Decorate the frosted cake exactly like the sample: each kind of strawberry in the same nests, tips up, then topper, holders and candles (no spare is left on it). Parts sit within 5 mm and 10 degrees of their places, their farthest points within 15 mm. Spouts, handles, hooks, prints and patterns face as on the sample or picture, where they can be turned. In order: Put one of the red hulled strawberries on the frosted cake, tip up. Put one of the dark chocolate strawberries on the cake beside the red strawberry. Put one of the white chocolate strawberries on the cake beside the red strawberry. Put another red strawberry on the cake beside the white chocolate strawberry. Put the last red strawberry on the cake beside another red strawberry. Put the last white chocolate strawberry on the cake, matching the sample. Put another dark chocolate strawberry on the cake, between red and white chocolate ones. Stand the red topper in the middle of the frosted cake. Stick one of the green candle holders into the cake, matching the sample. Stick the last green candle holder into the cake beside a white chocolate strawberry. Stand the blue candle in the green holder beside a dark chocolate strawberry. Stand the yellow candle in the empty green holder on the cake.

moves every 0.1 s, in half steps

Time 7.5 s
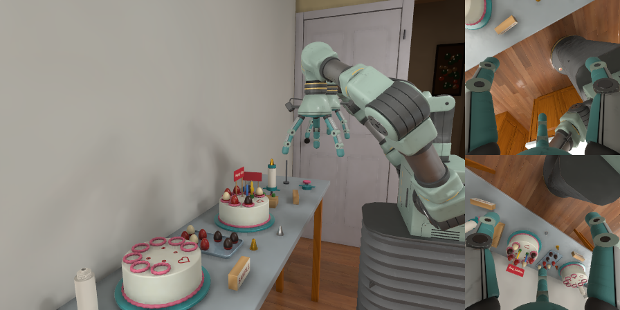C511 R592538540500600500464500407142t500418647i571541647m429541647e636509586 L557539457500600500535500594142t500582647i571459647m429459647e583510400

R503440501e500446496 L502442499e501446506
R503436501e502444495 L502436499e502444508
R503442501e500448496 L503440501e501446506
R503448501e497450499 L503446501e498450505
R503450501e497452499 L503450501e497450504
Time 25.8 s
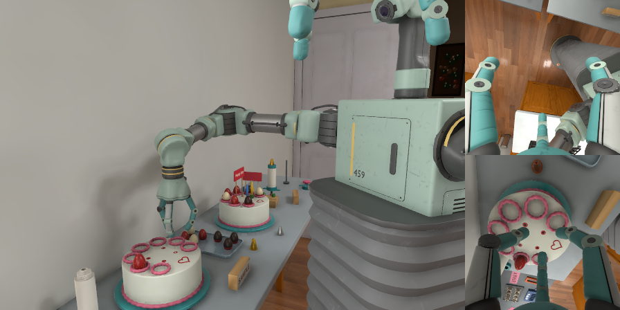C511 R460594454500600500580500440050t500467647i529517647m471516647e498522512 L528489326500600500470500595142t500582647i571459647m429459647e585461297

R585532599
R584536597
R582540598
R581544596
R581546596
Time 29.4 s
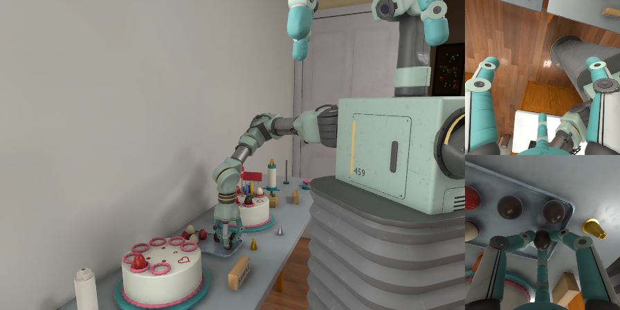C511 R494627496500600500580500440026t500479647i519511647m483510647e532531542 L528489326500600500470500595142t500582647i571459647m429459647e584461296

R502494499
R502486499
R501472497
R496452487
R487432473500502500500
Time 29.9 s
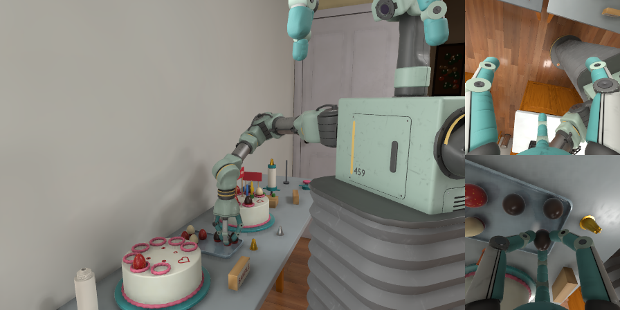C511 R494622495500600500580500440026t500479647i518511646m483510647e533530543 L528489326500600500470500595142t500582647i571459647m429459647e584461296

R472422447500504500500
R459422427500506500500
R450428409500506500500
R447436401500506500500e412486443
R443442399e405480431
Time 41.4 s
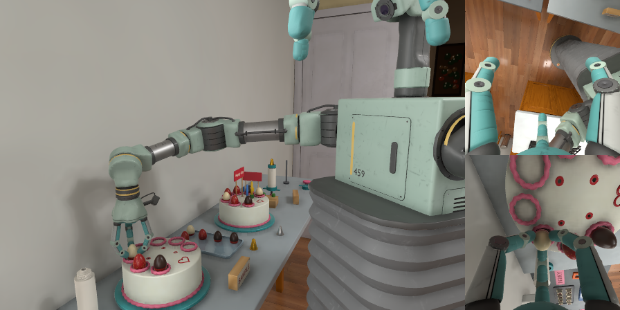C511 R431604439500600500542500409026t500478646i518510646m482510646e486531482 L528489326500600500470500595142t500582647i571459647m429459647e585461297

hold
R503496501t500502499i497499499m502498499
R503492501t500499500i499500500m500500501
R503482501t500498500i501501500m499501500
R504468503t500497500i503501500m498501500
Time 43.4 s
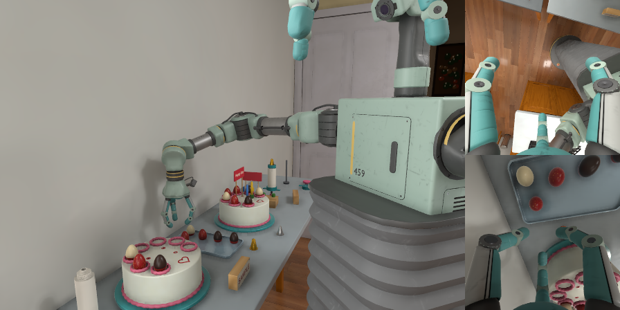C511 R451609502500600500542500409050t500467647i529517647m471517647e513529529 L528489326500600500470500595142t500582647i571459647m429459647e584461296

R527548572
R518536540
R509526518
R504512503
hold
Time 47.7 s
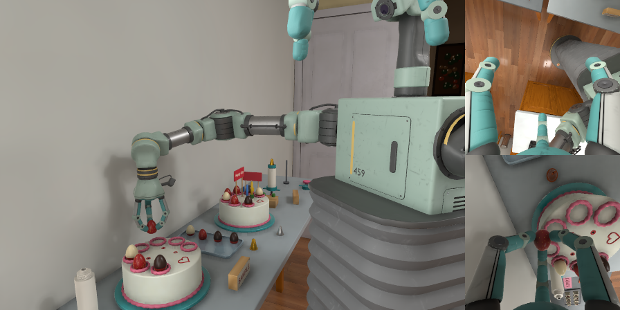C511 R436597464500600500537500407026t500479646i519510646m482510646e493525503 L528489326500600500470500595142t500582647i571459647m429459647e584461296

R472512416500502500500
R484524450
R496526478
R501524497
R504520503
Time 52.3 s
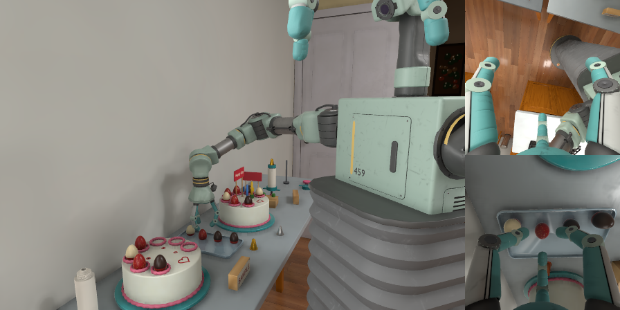C511 R470618516500600500554500416051t500467646i529516647m471517647e530530541 L528489326500600500470500595142t500582647i571459647m429459647e584461296

hold
hold
R501496497
hold
R501496497
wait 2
R504514498t500504500i495498500m504498500
R504534498
R504546498t500504500m504498500
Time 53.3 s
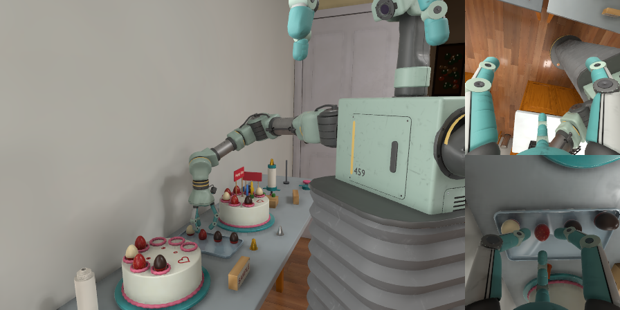C511 R470622516500600500554500416043t500470646i526515647m474515647e529530540 L528489326500600500470500595142t500582647i571459647m429459647e584461296

R502544499t500504500i496497500m504497500e478508487
R501526497t500504500i496497500m504497500
Rt500504500i496497500m504497500
Rt500504500i495498500m504498500
R504496498t500504500i495498500m504498500
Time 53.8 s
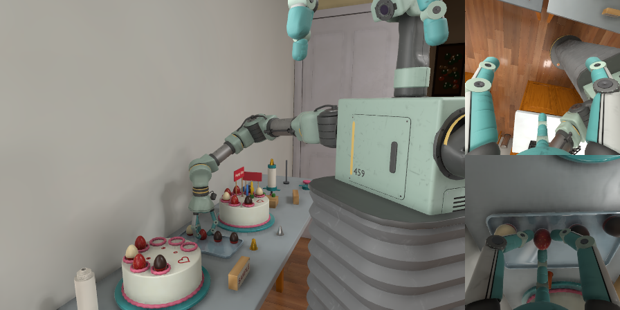C511 R470627516500600500554500416031t500476646i520512647m480511647e526532539 L528489326500600500470500595142t500582647i571459647m429459647e584461297

Rt500504500i495498500m504498500
Rt500504500i495497500m504498500
Rt500501500i498498499m502499499
Rt500504498i494496497m506497497
hold
R502496499
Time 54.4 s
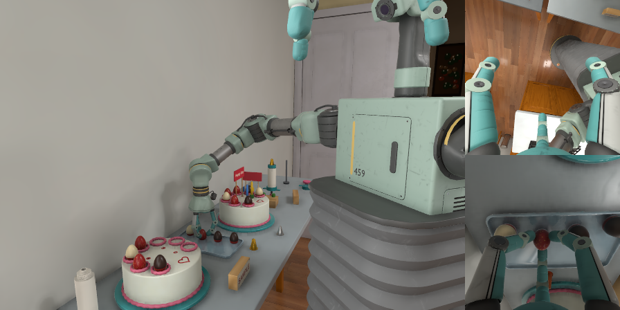C511 R470627516500600500554500416026t500478646i517510647m482510646e526532539 L528489326500600500470500595142t500582647i571459647m429459647e584461297

R502484499
R500470496500498500500
R492448479500496500500
R481434458500490500500
R464426428500488500500
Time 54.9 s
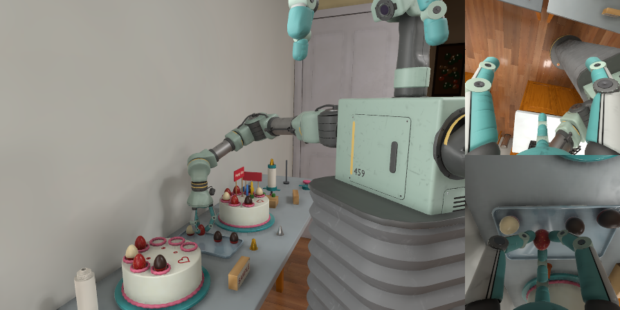C511 R469620513500600500556500417026t500478646i517510647m482510646e526530539 L528489326500600500470500595142t500582647i571459647m429459647e584461297

R454430407500484500500
R446436391500484500500
R444442387500484500500
R443446385500484500500
R443452385500484500500
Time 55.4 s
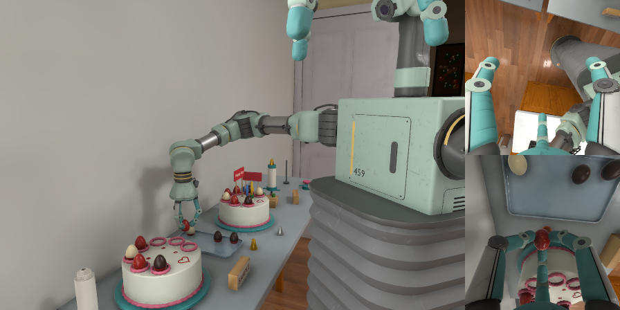C511 R457607491501600500566500425025t500478646i517510647m482510646e513527529 L528490326500600500470500595142t500582647i571459647m429459647e584461297

R442456384500484500500
R443462385500484500500
R448470394501484502500e432486409
R455482409499488503500e445490416
R472498438500492500500
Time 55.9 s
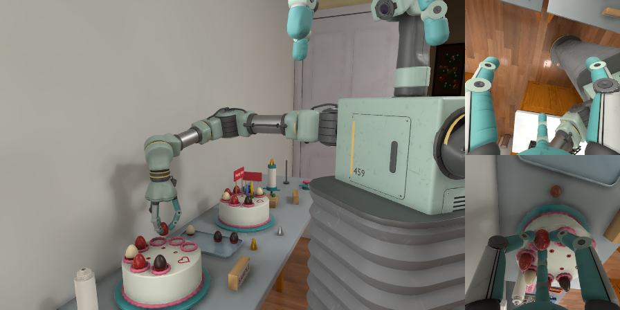C511 R444600467500600500574500433025t500478646i517510647m482510646e497524511 L528489326500600500470500595142t500582647i571459647m429459647e584461296

R486512467498496501500
R497520490
R502520499
R503512501
R503504501m504497498
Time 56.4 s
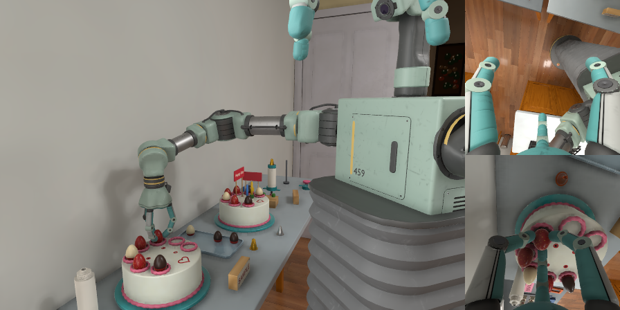C511 R442603462500600500575499434025t500478646i517510647m482510646e495526506 L528489326500600500470500595142t500582647i571459647m429459647e584461296

hold
hold
hold
hold
hold
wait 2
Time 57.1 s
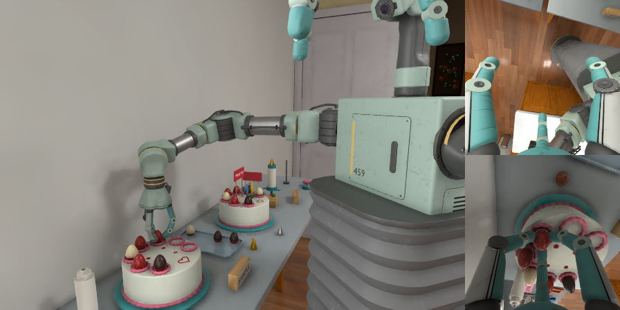C511 R442604462500600499575500434025t500478646i517510647m482510646e495526506 L528489326500600500470500595142t500582647i571459647m429459647e584461296

R503498501
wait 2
R503494501t500502499i498498499m502499499
R503490501t500499500i500500501m501500500
R503480501t500498500i501501500m499501500
R503468501t500497500i502501500m498501500
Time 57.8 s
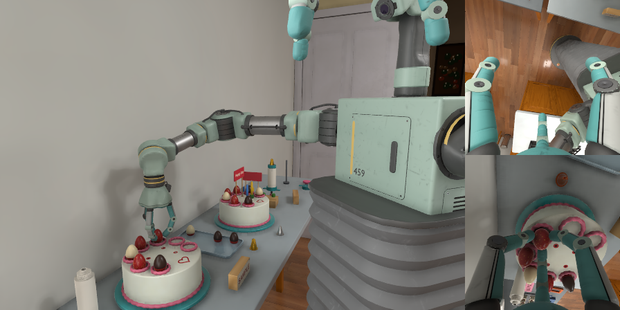C511 R442602463500600500575500434028t500476646i518511647m481510646e495526507 L528489326500600500470500595142t500582647i571459647m429459647e584461296

R506448513t500496500i503502499m496502500
R511436530t500493500i509505500m492504500
R520444566t500493500i510506500m491505500
R527466596502500499500t500494500i508504500m493505500
R533496620
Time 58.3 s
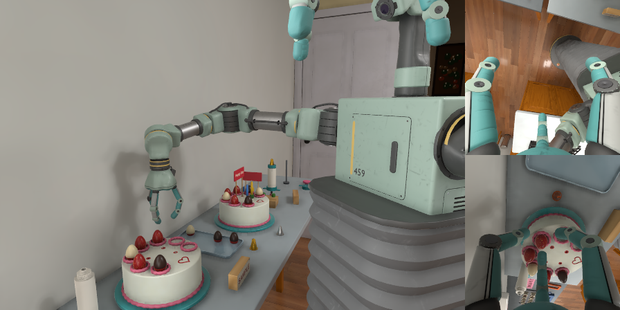C511 R445592475500600500575500434049t500467646i528516647m472516646e500520515 L528489326500600500470500595142t500582647i571459647m429459647e584461296

R534518626
R535536628
R533546624
R534550622
R532556618
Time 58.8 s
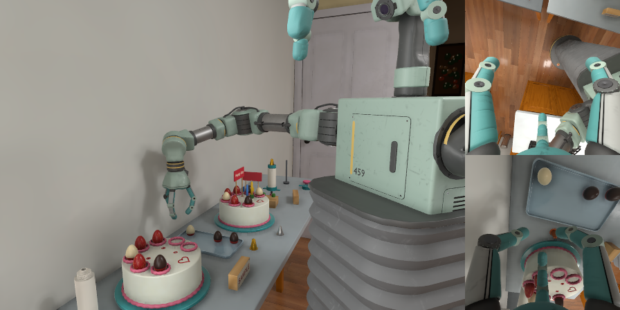C511 R452601503500600500575500434051t500466646i529517647m471517647e513524529 L528489326500600500470500595142t500582647i571459647m429459647e584461296

R533560615
R532564609
R527560594
R520554573
R512540543
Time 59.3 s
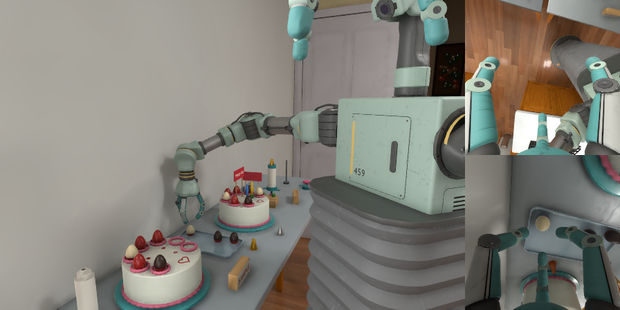C511 R457615524501600500575499434051t500466646i529517647m471517647e521529536 L528489326500600500470500595142t500582647i571459647m429459647e584461296

R509528518
hold
R503504496
hold
hold
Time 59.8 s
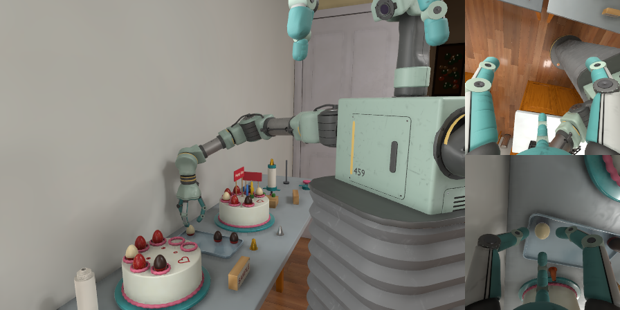C511 R458618525500600500575500434051t500466646i529517647m471517647e521530536 L528489326500600500470500595142t500582647i571459647m429459647e584461296

hold
hold
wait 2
R503494496
hold
hold
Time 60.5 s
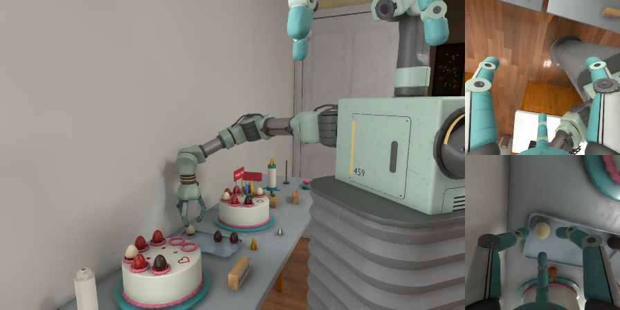C511 R457618525500600500575500434051t500466646i529517647m471517647e521530536 L528489326500600500470500595142t500582647i571459647m429459647e584461296

R502496499
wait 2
R502516499t500504500i495497500m504498500
R502536499
R504548498t500504500m504498500
R502544499t500504500i495497500m504498500
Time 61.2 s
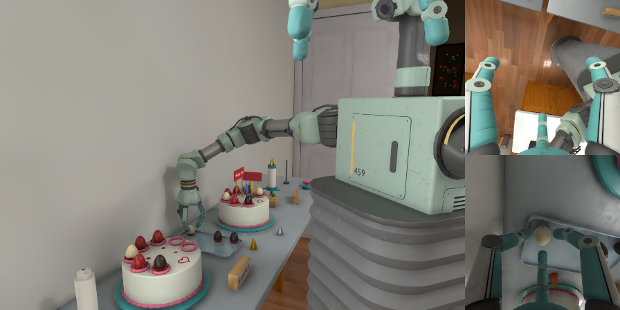C511 R457624525501600500575500434042t500471646i524514647m475515646e520532534 L528489326500600500470500595142t500582647i571459647m429459647e584461296

R502526499t500504500i495497500m504498500
Rt500504500m504498500
R504498498t500504500i495497500m504497500
Rt500504500i495497500m504497500
Rt500504500i495497500m504497500
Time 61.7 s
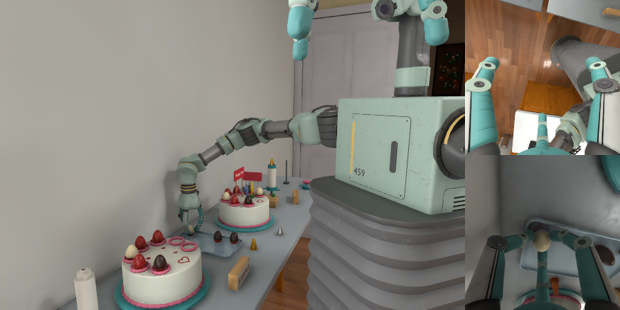C511 R457627525500600500575500434028t500477646i518510647m480511647e519534533 L528489326500600500470500595142t500582647i571459647m429459647e584461296

Rt500504500i495497500m504498500
Rt500502499i496498498m503499498
Rt500504498i494496496m506497497
hold
Ri494497497
Rt500503499
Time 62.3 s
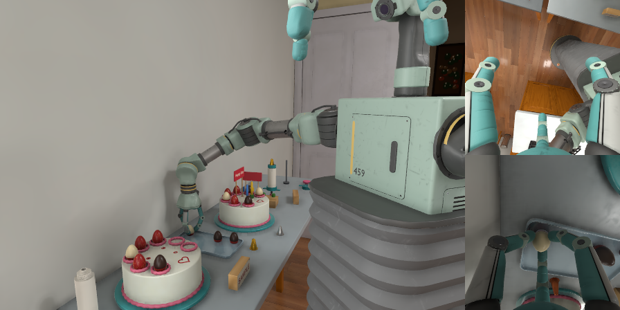C511 R457627525501600500575500434026t500478646i517509646m481511646e519534533 L528489326500600500470500595142t500582647i571459647m429459647e584461296

R504494498
R502484499
R503468496
R504446480500498500500
R508428458e509468509
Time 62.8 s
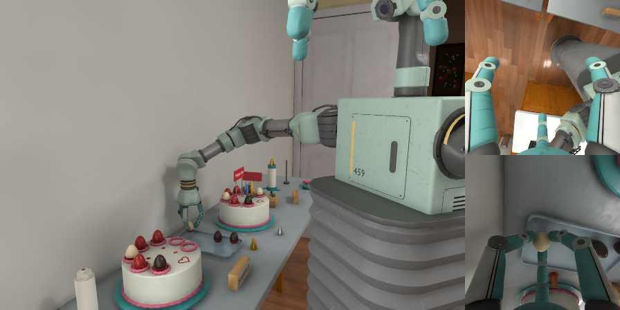C511 R458622524500600500576500435026t500478646i517509646m481511646e520532535 L528489326500600500470500595142t500582647i571459647m429459647e584461296

R512420425500496500500e503468505
R515422401e495472498
R518434379500496500500e484478490
R519444372
R519452368500496500500
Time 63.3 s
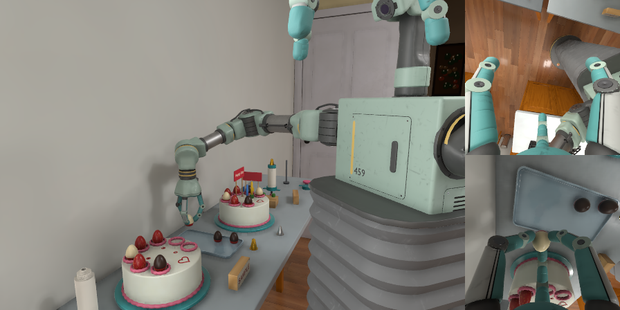C511 R461607501500600500577500436026t500478646i517509646m481511646e520526535 L528489326500600500470500595142t500582647i571459647m429459647e584461296

R520460369
R519464368499496498500
R520468365
R520472365498496501500
R521478367498496501500e440488434
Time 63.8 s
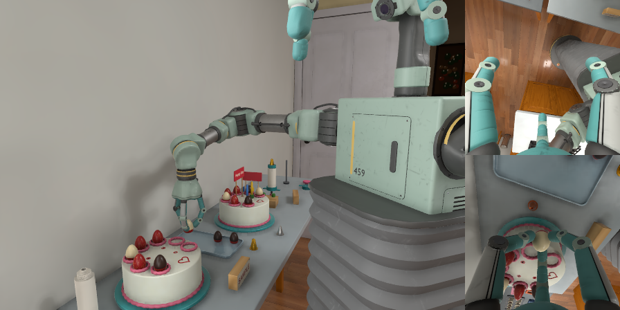C511 R465600471500600500579500438026t500478646i517509646m481511646e509524526 L528489326500600500470500595142t500582647i571459647m429459647e584461296

R520486378
R517494395
R514504428500498500500
R507514461
R505520487
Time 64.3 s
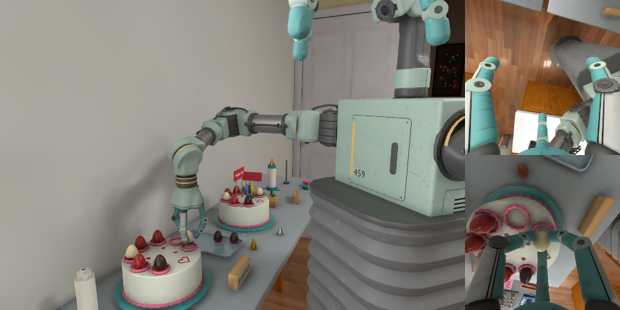C511 R467601453500600500580500440026t500478646i517509646m481511646e500524514 L528490326500600500470500595142t500582647i571459647m429459647e584461297

R503520496
R503512501
hold
hold
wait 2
R503498501t500504498i495498498m505497498
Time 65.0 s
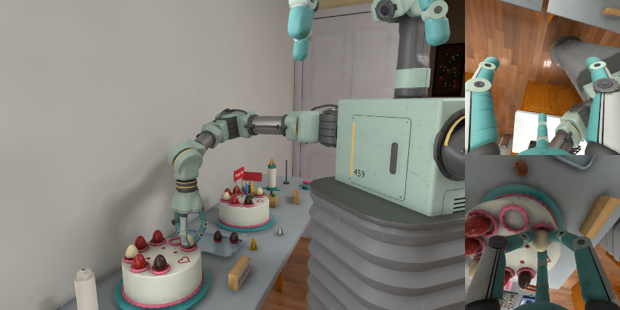C511 R467604453500600500580500440026t500478646i517509646m481511646e499525513 L528489326500600500470500595142t500582647i571459647m429459647e584461297

hold
hold
Rt500502499i497499499m502498499
R503492501t500500501i500499500m501500500
R503482501t500498500i501501500m499501500
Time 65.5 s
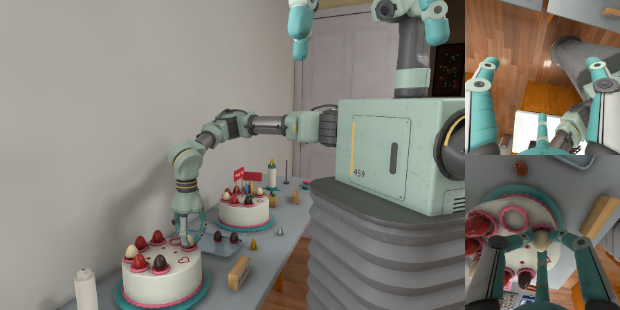C511 R467604454500600500580500440027t500477646i517510647m480511646e499525514 L528489326500600500470500595142t500582647i571459647m429459647e584461297

R504470503t500497500i503501500m498502500
R505450511t500496500i503502500m496502500
R511436526t500492500i509505500m493504500
R519442556t500492500i510506500m493504500
R529464586
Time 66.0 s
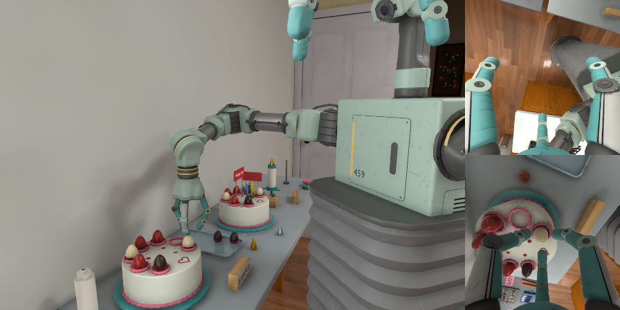C511 R468594458500600500580500440043t500469646i525514647m474514647e503521518 L528490326500600500470500595142t500582647i571459647m429459647e584461297

R537496611m497502500
R540518621
R540536621
R538546617
R538552613
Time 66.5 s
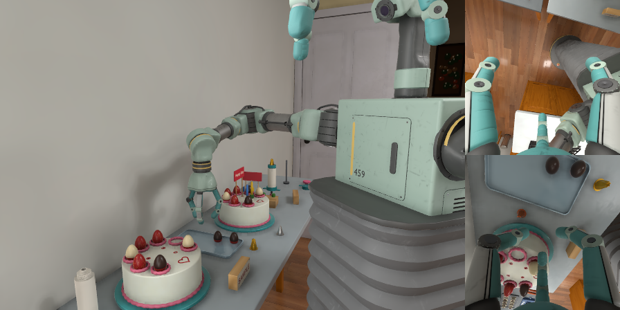C511 R476598483500600500580500440050t500467646i529516647m471516647e521524536 L528489326500600500470500595142t500582647i571459647m429459647e584461297

R537558611
R537562607
R535564601
R531560585
R523552564
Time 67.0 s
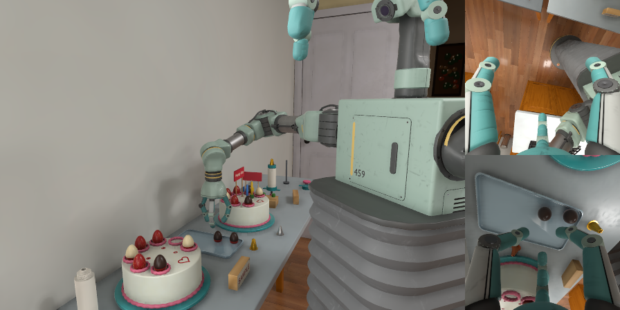C511 R483612506500600500580500440050t500467646i529516647m471516647e537528545 L528489326500600500470500595142t500582647i571459647m429459647e584461297

R514540538
R506528517
R504514503
hold
hold
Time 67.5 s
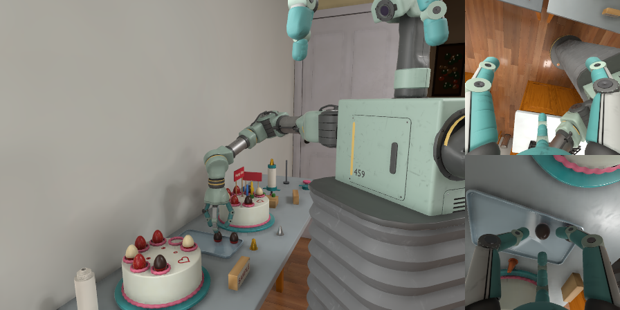C511 R485619511500600500580500440050t500467646i529516647m471516647e539529546 L528490326500600500470500595142t500582647i571459647m429459647e584461297

hold
hold
R503514496t500504500i495498500m504498500
R502532495
R502546495t500504500i495497500m504498500
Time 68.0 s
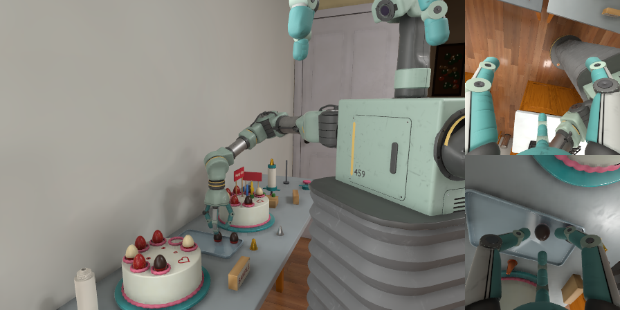C511 R485621511500600500580500440045t500470646i526515647m474515647e537529545 L528489326500600500470500595142t500582647i571459647m429459647e584461297

R501542497t500504500i495497500m504498500e470502488
R502528499t500504500i495497500m504498500e479500488
Rt500504500i495497500m504498500
R504500498t500504501i495497500m504498500
Rt500504501i495497500m504498500
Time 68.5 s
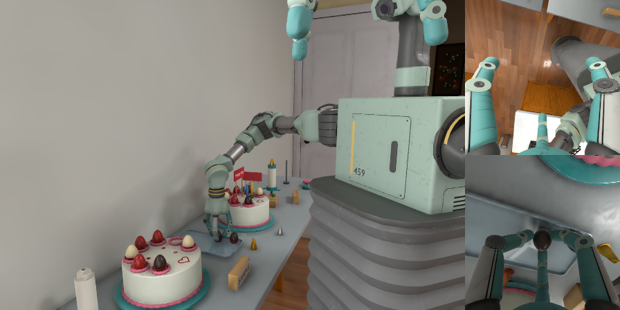C511 R485627511500600500580500440031t500475646i519511647m479512647e534529544 L528489326500600500470500595142t500582647i571459647m429459647e584461296

Rt500504500i495497500m504497500
Rt500501500i499499500m504497500
Rt500503499i497498499m501499499
Rt500506497i493496496m505497497
Rt500506498i493496497
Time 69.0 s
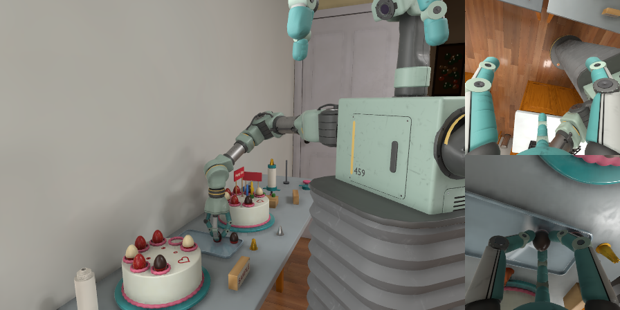C511 R485627511500600500580500440026t500478647i517510647m481511646e534529544 L528489326500600500470500595142t500582647i571459647m429459647e584461296

R502494499t500504498i495497497m504498498
R504484498t500504499
R500470496
R494452483
R482436464
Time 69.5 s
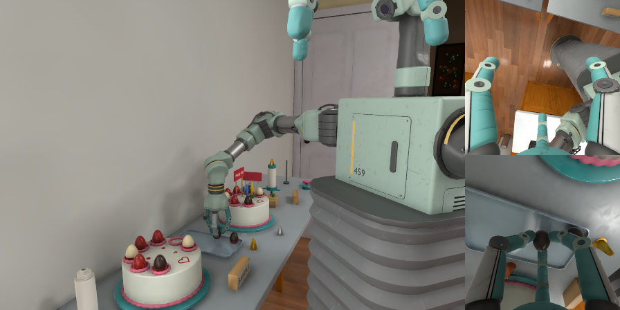C511 R484622509500600500580500440026t500478647i516510646m481511646e535529544 L528489326500600500470500595142t500582647i571459647m429459647e584461296

R467428438
R452428417
R443434403
R439440396
R440446393
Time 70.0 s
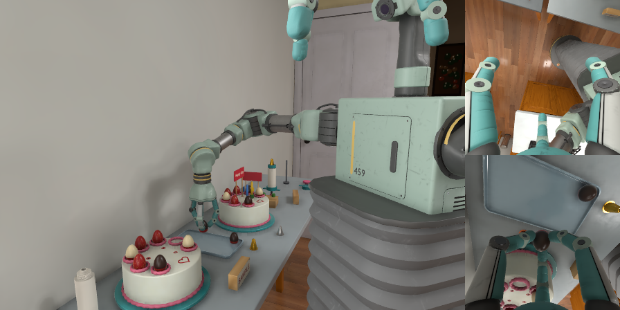C511 R473608491500600500580500440026t500478647i516510646m481511646e524526538 L528490326500600500470500595142t500582647i571459647m429459647e584461296

R440450393e408478427 Le495500503
R439456392e408474418
R440460393500500500500e413478414
R447472403
R455482419
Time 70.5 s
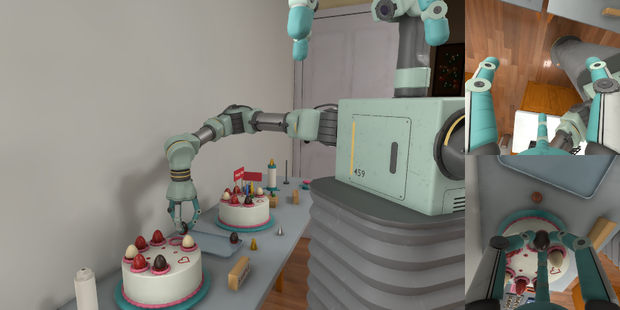C511 R460600468501600500580500440026t500478647i516510646m481511646e505522521 L528490326500600500470500595142t500582647i571459647m429459647e584461297

R472500449
R487512473
R499520494
R502520499
R503512501
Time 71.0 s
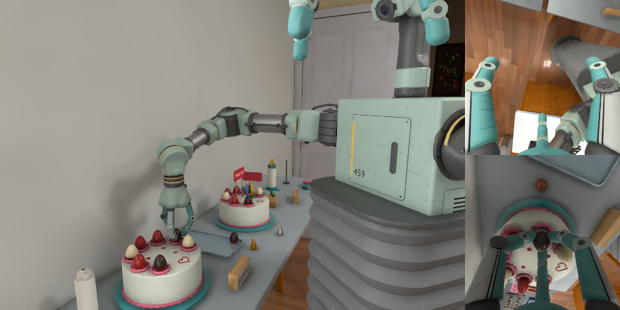C511 R457603463500600500580500440026t500478647i516510646m481511646e500523515 L528489326500600500470500595142t500582647i571459647m429459647e584461297

hold
Ri496496499m505498499
hold
hold
hold
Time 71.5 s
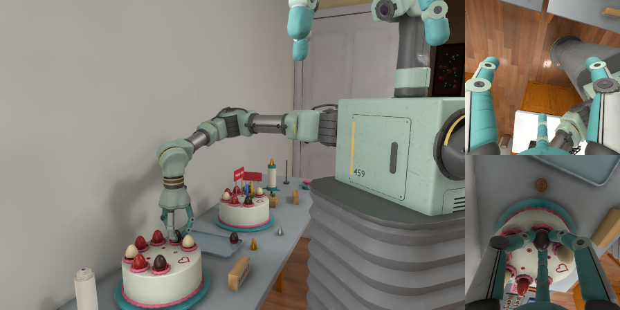C511 R457604463500600500580500440026t500478647i517510647m482511647e500524515 L528489326500600500470500595142t500582647i571459647m429459647e584461297

R503494501t500503499i496497498m503498498
R503492501t500501499i499499499m501499499
R502484499t500499500i501500500m499500500
R504474498t500498500i502501500m498501500
R504452498t500497500i503502500m497502500
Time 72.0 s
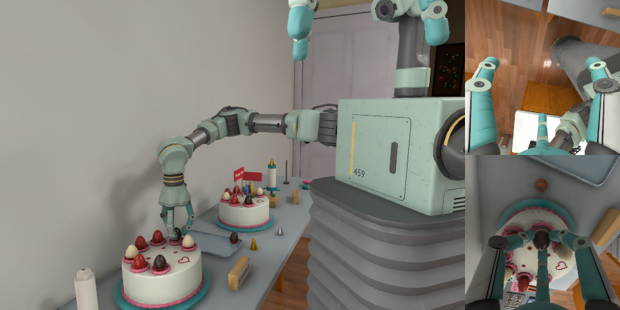C511 R457601463500600500580500440029t500476647i519510647m481512647e500523515 L528489326500600500470500595142t500582647i571459647m429459647e584461297

R504432498t500496500i504502500m496503500
R502416499t500490500i511507500m491505500
R502416499t500492500i509506499
R503432501
R502454499
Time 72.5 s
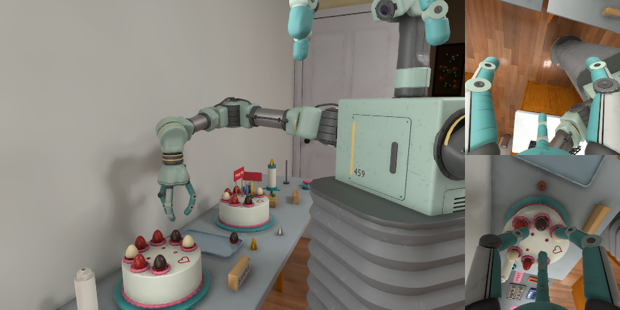C511 R457585463500600500580500440050t500467647i528517647m472517647e502516516 L528489326500600500470500595142t500582647i571459647m429459647e584461297

R503476501i501500500
hold
hold
hold
B500499500
B495493500
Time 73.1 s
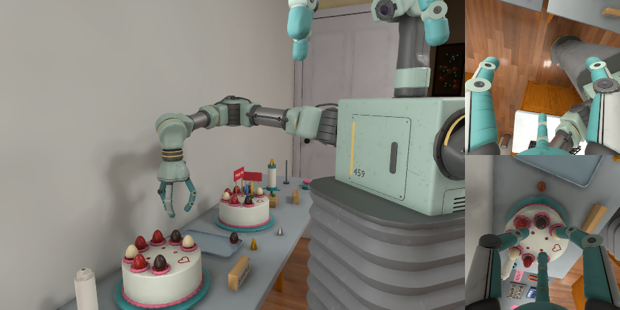C511 R457584463500600500580500440051t500467647i529517647m471517647e502515516 L528489326500600500470500595142t500582647i571459647m429459647e584461297

B487482500
B477468500
B469458500
B465452500
B464452500
